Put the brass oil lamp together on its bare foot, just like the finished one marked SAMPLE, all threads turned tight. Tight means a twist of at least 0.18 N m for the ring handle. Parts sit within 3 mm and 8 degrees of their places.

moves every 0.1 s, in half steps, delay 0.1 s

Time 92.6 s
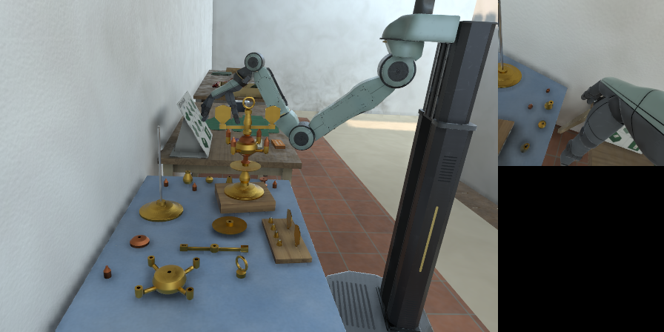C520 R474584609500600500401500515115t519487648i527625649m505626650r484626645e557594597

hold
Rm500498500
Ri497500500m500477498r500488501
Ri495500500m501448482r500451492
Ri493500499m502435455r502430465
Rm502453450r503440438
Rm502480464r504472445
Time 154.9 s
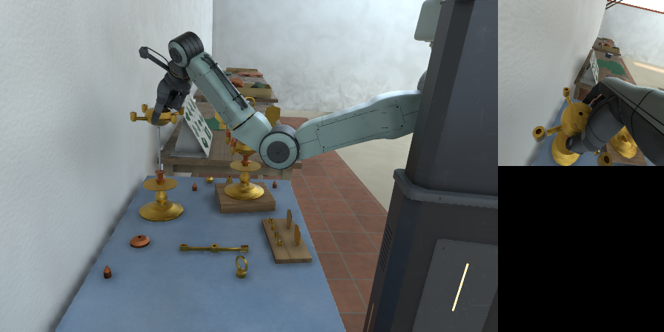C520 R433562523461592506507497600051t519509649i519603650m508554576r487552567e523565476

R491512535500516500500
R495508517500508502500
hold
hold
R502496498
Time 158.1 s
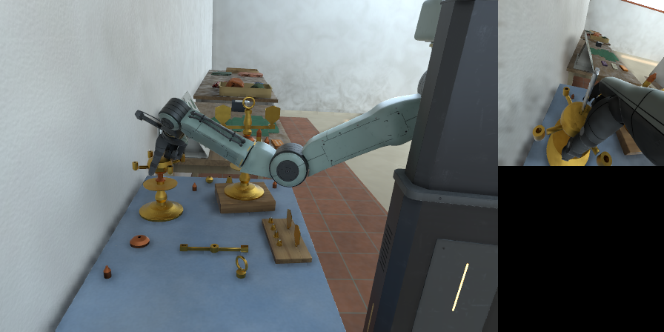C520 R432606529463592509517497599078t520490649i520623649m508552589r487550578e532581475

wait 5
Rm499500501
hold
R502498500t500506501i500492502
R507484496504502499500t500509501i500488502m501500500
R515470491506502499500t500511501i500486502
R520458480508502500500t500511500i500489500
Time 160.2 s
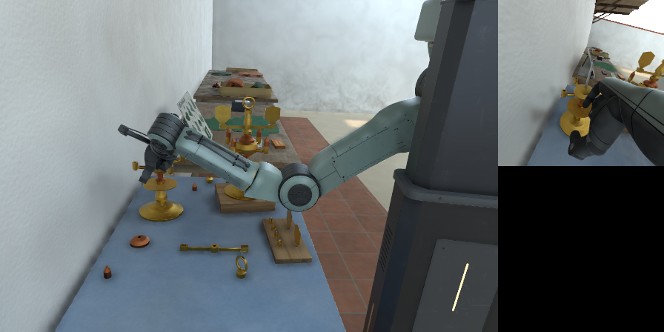C520 R431606492459590517508484598035t520518635i521593636m508552590r487548580e538591454

R506594468485486507500
R506596470487484507500
R505592473487484507500
R505584476489486504500
R506574480491488504500
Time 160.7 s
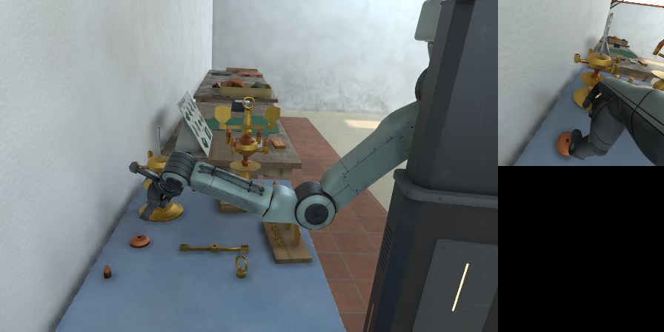C520 R432631483453588501495496600035t520519634i521593635m508552590r487548580e549603455

R505556485493490504500
R502536489495494503500
R501516496
R502506500500498500500
hold
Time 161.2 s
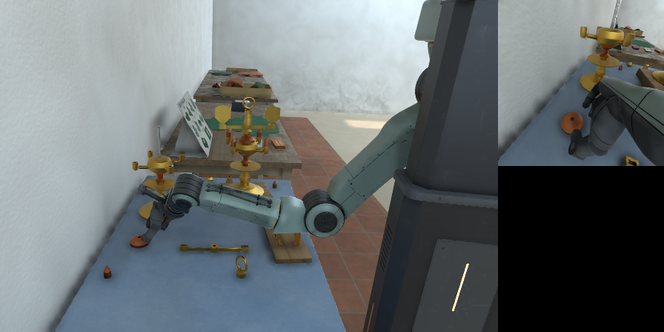C520 R432642479452587494488501599035t520519634i521593635m508552590r487548580e553606455

hold
R492508500
R482516500
R475516497
R473514497
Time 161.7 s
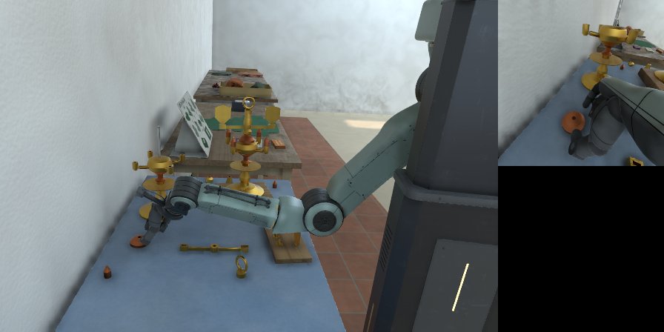C520 R430645479452587493488501599035t520519634i521593635m508552590r487548580e550603455

R483516497
R496516499
R502512500
R502506500
hold
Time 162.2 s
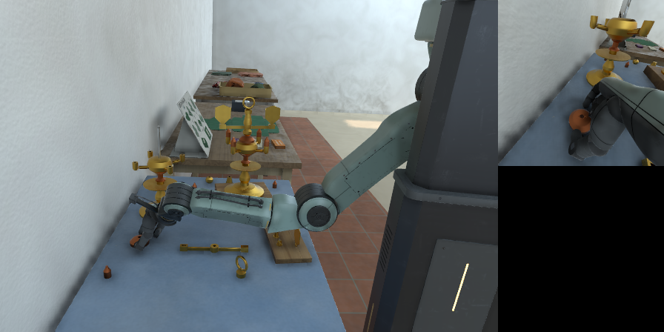C520 R427649479452587493488501599035t520519634i521593635m508552590r487548580e548602455

hold
hold
R500504500t502504494i501497495
R500506500t502505494i501495495
R500504500i501495496
Rt501503499i501496499
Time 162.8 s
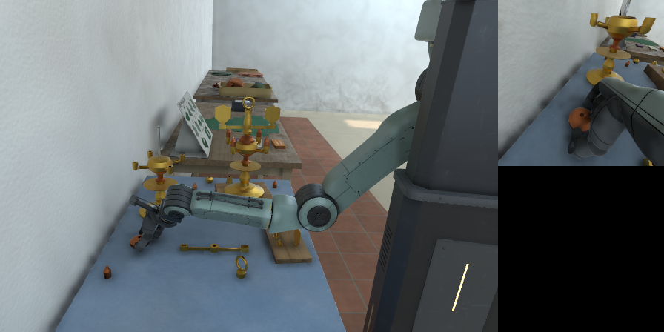C520 R427650479452587493488501599029t522523629i522590631m508552590r487548580e548602455

Rt499502502i500497499r500500499
Rt499508501i501491498m500500497r500500497
Rt500515498i502485495m500499496r500500496
Rt501517496i503484494
Rm500500496r500500496
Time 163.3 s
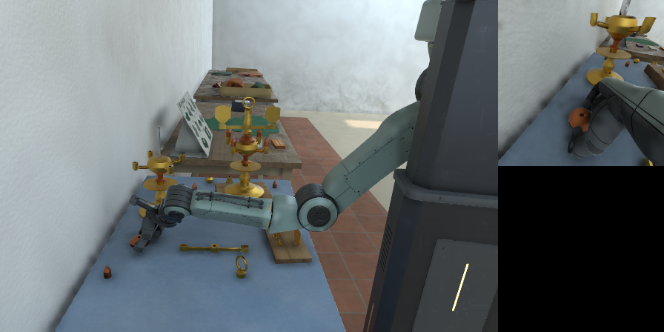C520 R427650479452587493488501599029t521523631i522589631m508552587r487548577e548602455

Rm500500496
Rm500500496r500500497
Rm500500496r500501497
hold
Rt501517495m500500496r500501497
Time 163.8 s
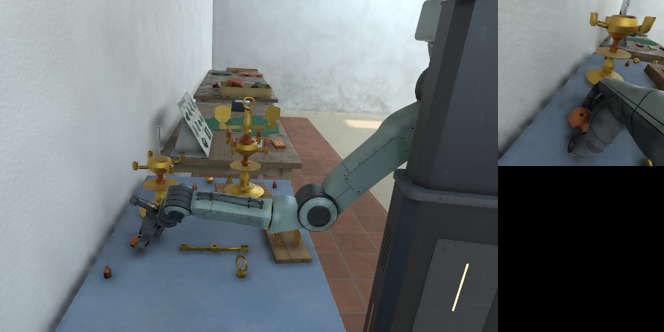C520 R427650479452587493488501599029t522523631i522590631m508552581r487549572e548602455

R500498500
R500486502m500501497r500501497
R498470502
R496442511502502500500
R496418519504502497500m500501499r499502499
